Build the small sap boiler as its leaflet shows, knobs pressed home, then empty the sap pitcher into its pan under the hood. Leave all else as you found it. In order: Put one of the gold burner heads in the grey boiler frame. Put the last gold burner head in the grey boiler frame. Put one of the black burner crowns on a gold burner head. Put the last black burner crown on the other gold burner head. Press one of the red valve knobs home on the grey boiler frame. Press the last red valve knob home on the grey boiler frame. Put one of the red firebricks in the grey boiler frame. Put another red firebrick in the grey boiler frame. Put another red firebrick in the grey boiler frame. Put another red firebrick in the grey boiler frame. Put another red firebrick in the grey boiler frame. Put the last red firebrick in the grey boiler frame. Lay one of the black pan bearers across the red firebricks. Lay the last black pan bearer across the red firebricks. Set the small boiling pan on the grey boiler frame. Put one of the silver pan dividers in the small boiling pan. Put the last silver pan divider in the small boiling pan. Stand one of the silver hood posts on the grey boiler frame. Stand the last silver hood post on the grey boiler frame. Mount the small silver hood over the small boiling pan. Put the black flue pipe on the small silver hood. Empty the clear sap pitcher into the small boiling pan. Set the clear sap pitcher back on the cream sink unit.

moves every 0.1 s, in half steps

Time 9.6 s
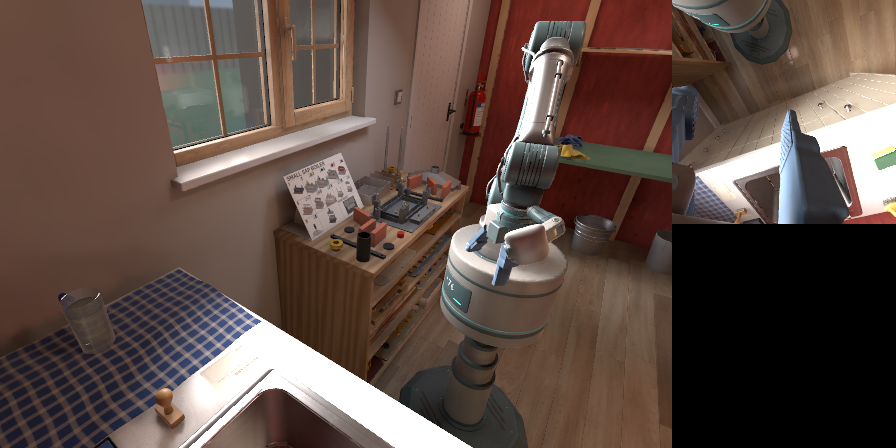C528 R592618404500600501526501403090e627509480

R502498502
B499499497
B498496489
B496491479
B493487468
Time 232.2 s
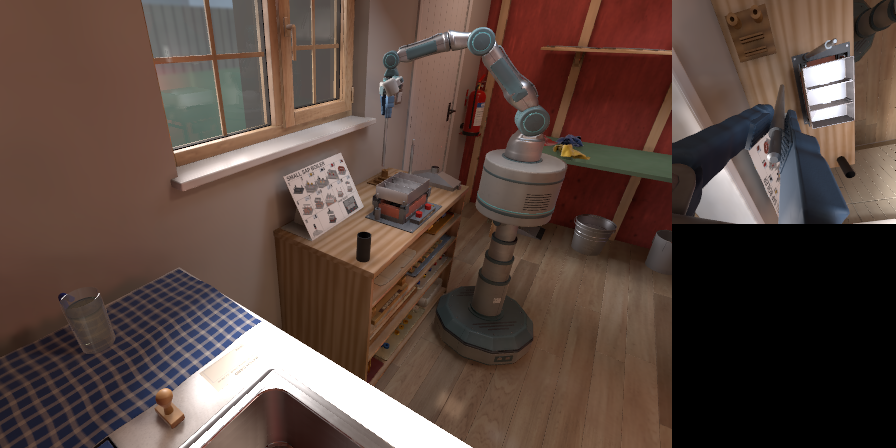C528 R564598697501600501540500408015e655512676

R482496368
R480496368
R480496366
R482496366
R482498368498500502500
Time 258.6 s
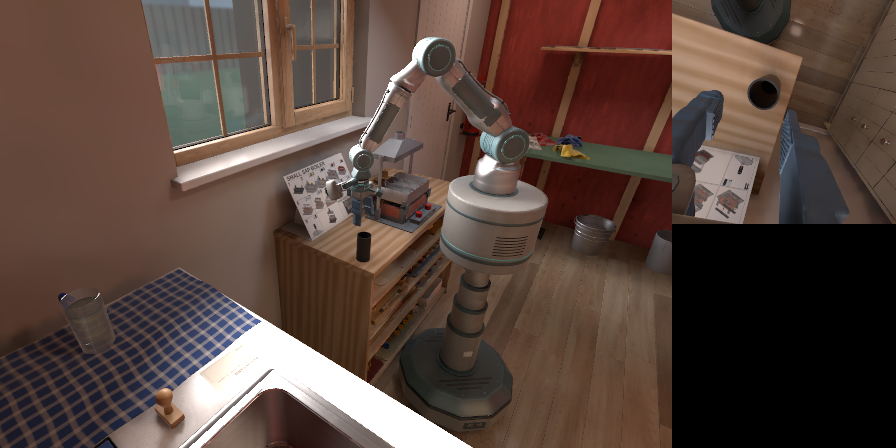C528 R526665546500600500441500419071e577520554

R509548493500500500505
R504528501
R502514500
R502504500498500502497
R502500500
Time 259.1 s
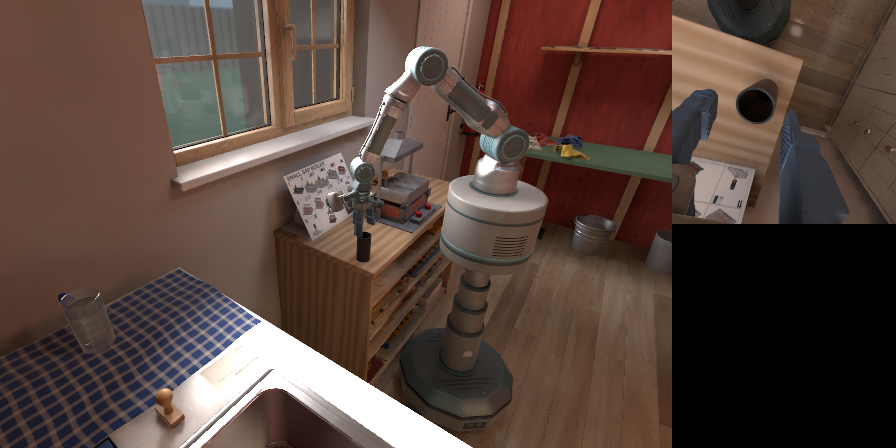C528 R527673545500600500441500419075e573525553

R502498500500500500500
hold
hold
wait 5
R500498500
hold
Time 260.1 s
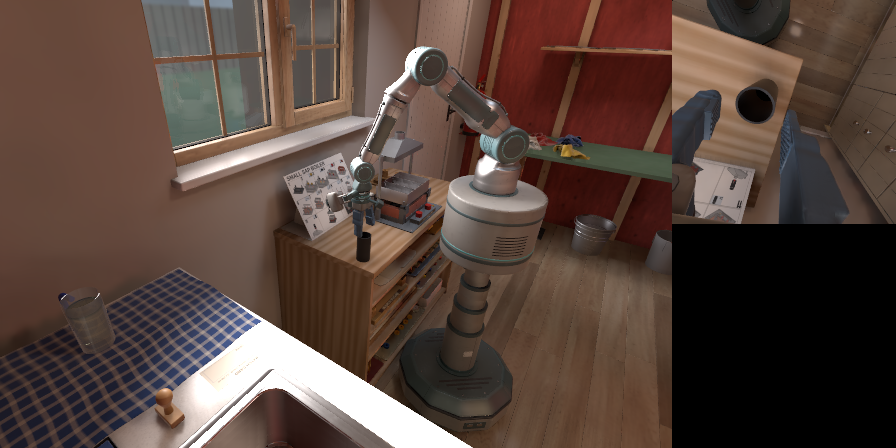C528 R527673545500600500441500419073e573525553

hold
hold
R507510509
R510526517
R508538515
R505540509
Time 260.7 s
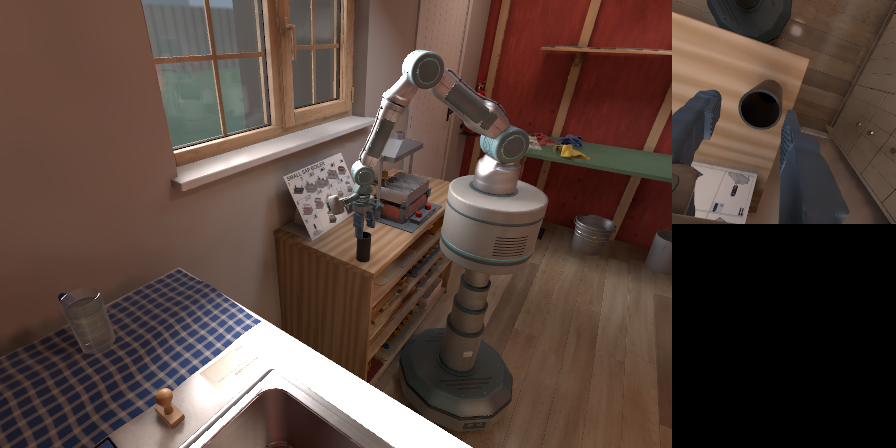C528 R528679548500600500441500419073e570529554

R503534505
R506526503
R504512501
hold
R502498500
R502498500500500500460
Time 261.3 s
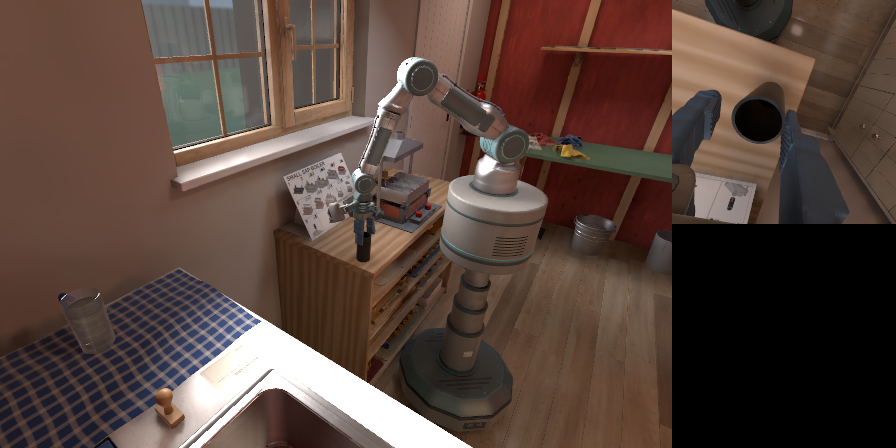C528 R528685548500600500441500419073e567533554

R502498500500500500460
R502498500500500500460
R502496500500500500460
R502496500500500500490
R502496500500500500490
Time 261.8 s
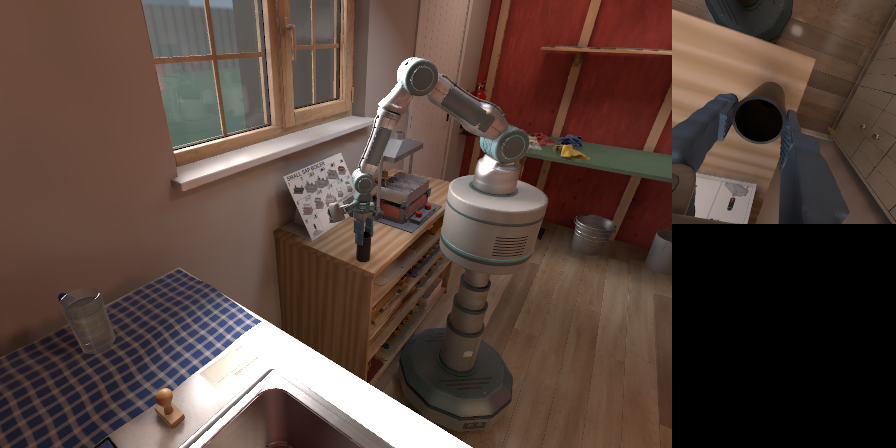C528 R528685548500600500441500419056e567533554

R502484500500500500490
R502462500
R502446500
R504446501
R502460500
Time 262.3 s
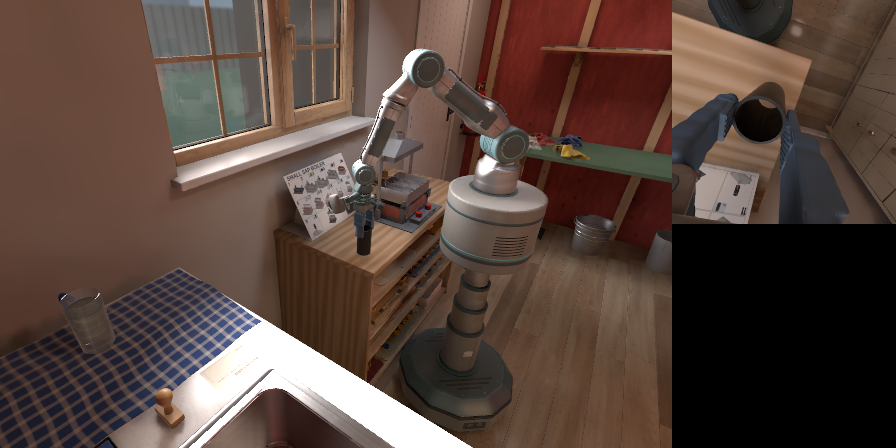C528 R528676549500600500441500419056e572526555

hold
R500494498
hold
hold
hold
hold
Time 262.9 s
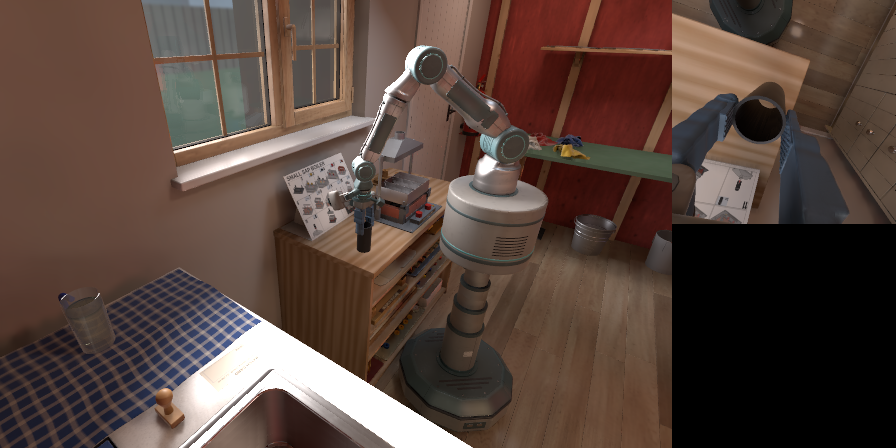C528 R528673548500600500441500419056e573525555

R502472500
R502444500
R504412501
R504392501
R502376500
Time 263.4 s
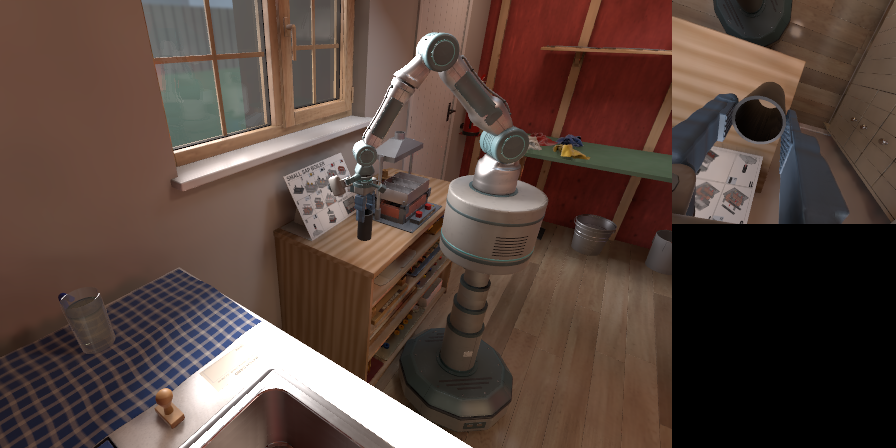C528 R528657548500600500441500419056e583514557

R502370500
R502368500
R504368503
R510370515
R516374532
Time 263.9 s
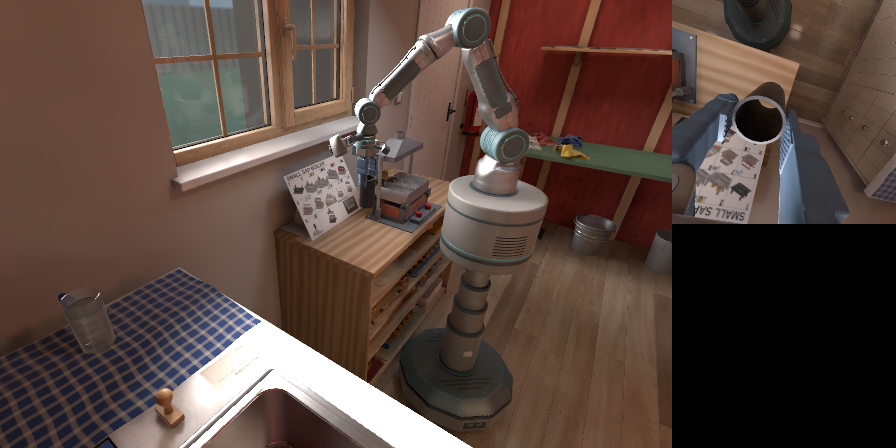C528 R529622550500600500441500419056e604499560

R524390560
R535412585502500500500
R542436605
R547454613
R547464617
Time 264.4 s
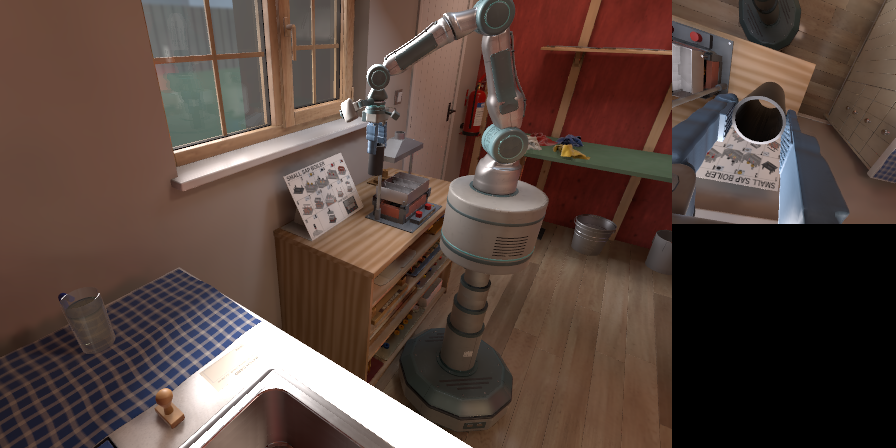C528 R538601573499600499441499419056e623491568

R548468620
R548468620
R550468620
R550468620
R548468620
